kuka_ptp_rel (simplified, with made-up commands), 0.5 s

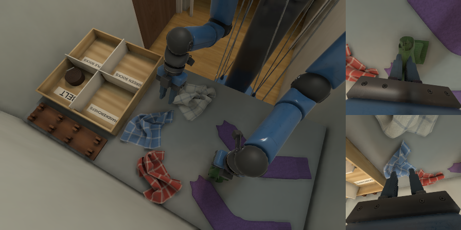R joints 15 -14 139 1 -101 -2, 389 -296 146, 40 -9 -91, 23 97 0, 30. L joints -25 27 77 9 -100 24, 546 -34 71, -1 -16 -99, 4 99 -16, 12. Torso joints 656. Base. Camera 660 -139 731, -33 -17 -93, -36 93 -4

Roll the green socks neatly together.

R: PTP_REL {A1 0.15, A2 0.01, A3 -0.04, A4 0.10, A5 0.02, A6 -0.11}
L: PTP_REL {A1 7.51, A2 -4.32, A3 4.39, A4 12.76, A5 3.01, A6 -4.81}
L: GRIP(6.5)
